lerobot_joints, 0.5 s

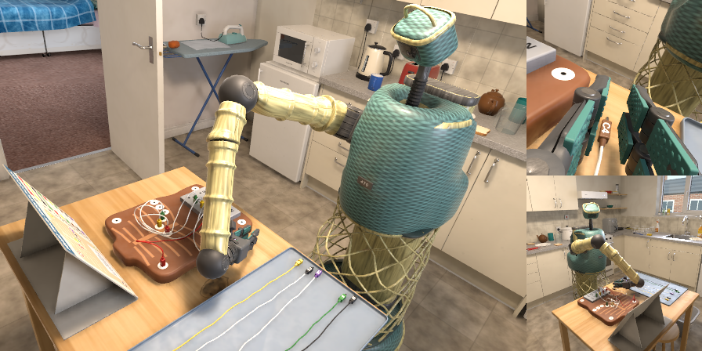R joints 110 9 31 88 -25 -110 20, 589 -129 58, -89 -36 -27, -37 93 0, 21. Torso joints 514. Base. Camera 1241 535 846, -61 -60 -51, -75 65 12
{"j1.pos": 110.5, "j2.pos": 8.9, "j3.pos": 31.4, "j4.pos": 87.8, "j5.pos": -25.2, "j6.pos": -109.8, "j7.pos": 19.9, "grip.pos": 19, "t1.pos": 514.0, "forward.pos": 0.0, "left.pos": 0.0, "turn_left.pos": 0.0}

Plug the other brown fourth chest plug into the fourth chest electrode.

{"j1.pos": 108.2, "j2.pos": 8.1, "j3.pos": 30.4, "j4.pos": 86.7, "j5.pos": -25.3, "j6.pos": -108.0, "j7.pos": 19.4, "grip.pos": 19, "t1.pos": 513.7, "forward.pos": 0.0, "left.pos": 0.0, "turn_left.pos": 0.0}
